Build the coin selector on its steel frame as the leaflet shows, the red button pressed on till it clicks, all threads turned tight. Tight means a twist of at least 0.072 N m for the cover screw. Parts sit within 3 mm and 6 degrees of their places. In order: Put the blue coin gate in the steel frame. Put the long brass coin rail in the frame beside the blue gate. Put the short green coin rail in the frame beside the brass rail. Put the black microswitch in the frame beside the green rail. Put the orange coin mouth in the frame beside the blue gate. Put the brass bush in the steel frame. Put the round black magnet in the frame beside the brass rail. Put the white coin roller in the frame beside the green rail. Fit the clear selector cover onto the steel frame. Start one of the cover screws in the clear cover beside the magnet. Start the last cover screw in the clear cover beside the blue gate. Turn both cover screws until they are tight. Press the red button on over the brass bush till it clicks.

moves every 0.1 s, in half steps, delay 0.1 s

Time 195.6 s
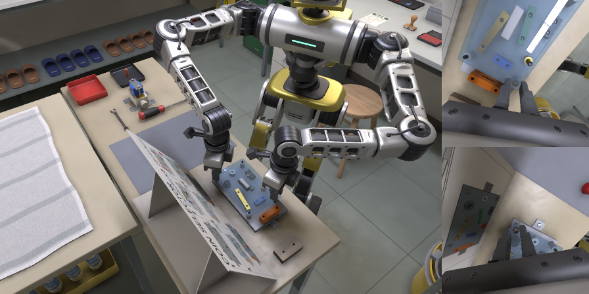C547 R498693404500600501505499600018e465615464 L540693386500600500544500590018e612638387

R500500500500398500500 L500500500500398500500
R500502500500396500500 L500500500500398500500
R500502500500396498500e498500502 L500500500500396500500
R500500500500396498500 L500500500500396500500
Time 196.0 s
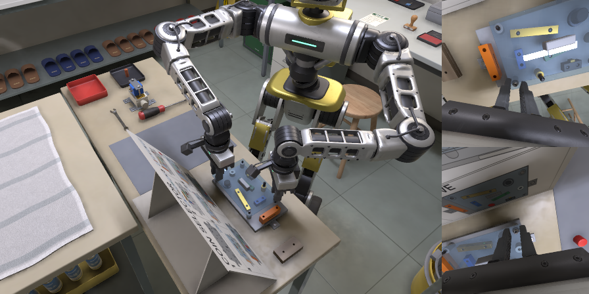C547 R498693404499600500442500581018e465617464 L540693386500600500479500598018e612639387

R500500500500398500500 L500500500500396500500
R500500500502398500500 L500500500500396500500
R500500500502396500500 L500500500502398500500
R500500500500396500500 L500500500502398498500
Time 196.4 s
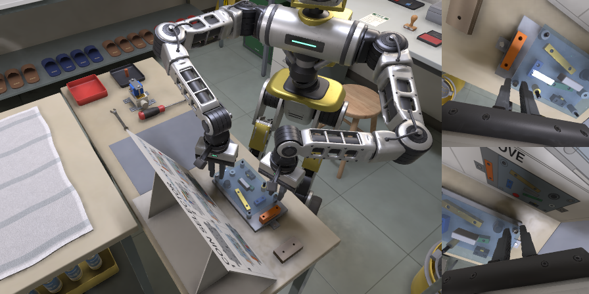C547 R498693404500600501402500518018e465617464 L540693386500600500417500555018e612642388

R500502500500396500500 L500500500500396498500
R500500500500396498500 L500500500500396500500
R500500502502398498500e498498502 L500500500500396500500
R500500500500398500500 L500500500500396500500
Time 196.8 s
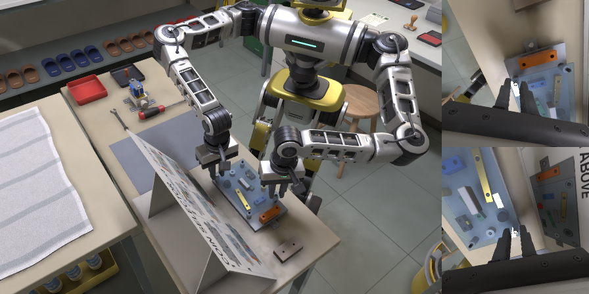C547 R498693404500600500417500445018e464619464 L540693386500600500402500482018e612644389

R502500500500396500500 L500502500500398500500
R500502500500396500500 L500500500500398500500
R498500500500402498500 L500500500500402498500
R500500500502428498500 L500500500500428500500
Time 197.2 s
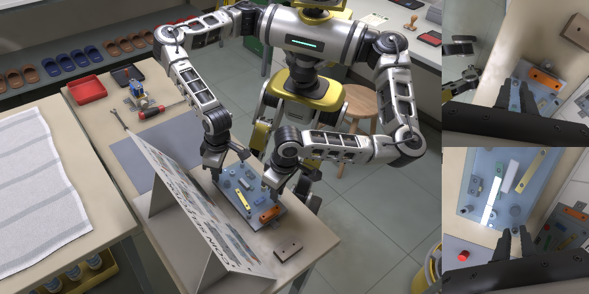C547 R498693404499600500478500402018e464619464 L540693386500600500441500419018e612647390

R502500500502454500500 L500500500500454500500
R502500500500468500500 L500500500500468500500
R500500500500472500500 L500502500500472500500
R498502500500472500500 L500500500500472500500
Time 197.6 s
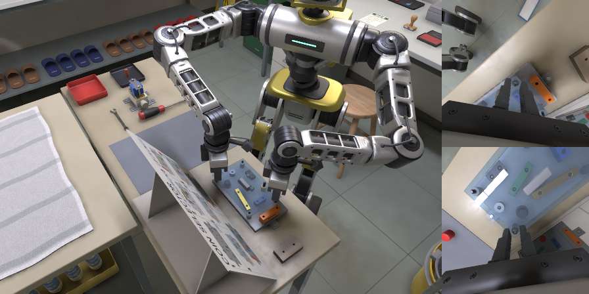C547 R498693404500600500513500401018e464620465 L540693386500600500473500404018e611649390

R500500500500472500500 L498500500500472500500e496520509
R500500500500472500500 L496498501500474500500e480566532
R500500500500472500500 L500500500500472500500e469590551
R500500500500472500482 L504504499500472500482e469580553
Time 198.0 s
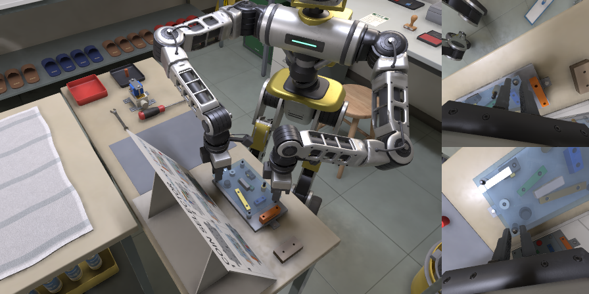C547 R498693404500600500534500406018e464620465 L540693386500600500493500400018e609655393

R500500500500480500500 L502504498500482500500e478544535
hold
R500500498500498500500 L500502498500498500500
hold
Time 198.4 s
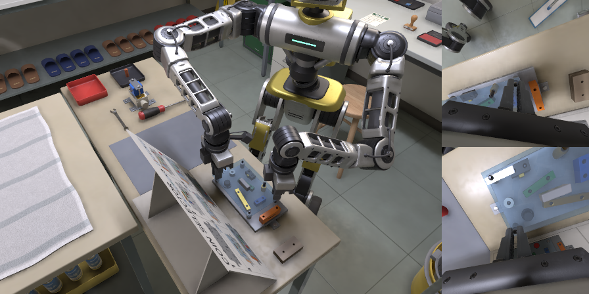C547 R498693404500600500544501410008e464620465 L540693386500600500504500400008e605666401

hold
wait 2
R500500498500542500500 L500502498500544500500e509482484
R500500498498586500500 L500502498498588500500e524454465
R502500500498604500500 L500502498498604500500e529428452
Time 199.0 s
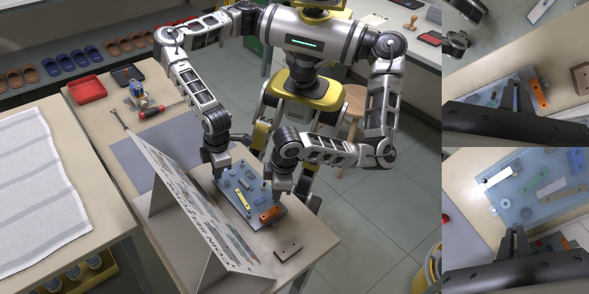C547 R498693404500600500515501401008e464620465 L540693386500600500474500404008e607662397

R502500500500606500500 L502502498500606500500e526426456
R500500498500606500500e504490497 L502502498500606500500
R500500498500606502500 L502502498498606500500e508470486
R500500498500606502500 L500502498498606500500
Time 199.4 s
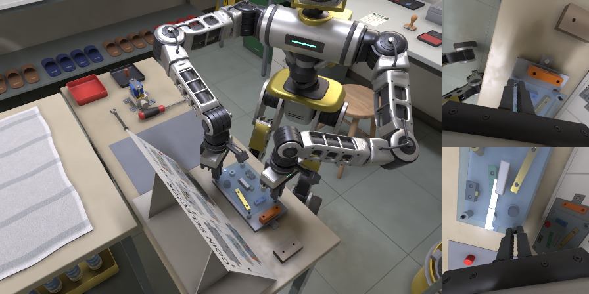C547 R498693404500600500450500413008e464619464 L540693386500600500419500441008e611652391

R500500500500606500500 L500502498500608500500
R498500500498606500500 L500502500500606500500
R498500500500606502500 L500502500500606500500
R500500500500606502500 L500502500500606500500
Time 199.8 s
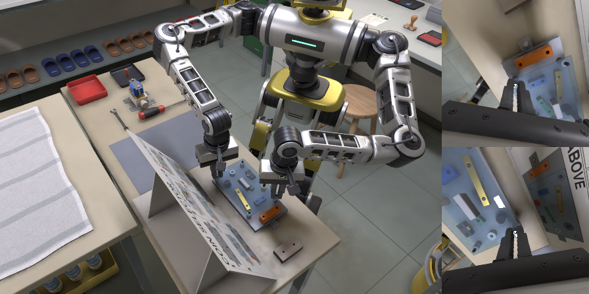C547 R498693404500600500401500484008e465617464 L540693386500600500403500525008e611647389

R500500500500606500500 L500502500500606500500
R500500500500606500500 L500502500500606500500
R500500500500606500500 L500502500500606500500
R500500500500606502500 L500502500500606500500
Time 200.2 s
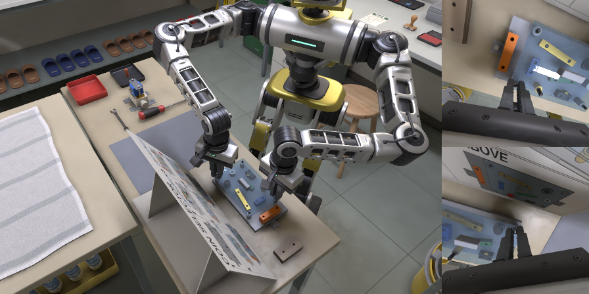C547 R498693404500600501413500550008e465617464 L540693386500600500441500581008e612644389

R500500500500606502500 L502502500500606500500
R500500500500606502500 L502502500500606500500
R500500498500606500500e504490497 L500502498500606500500
R502500498500606500500 L500502498500606500500
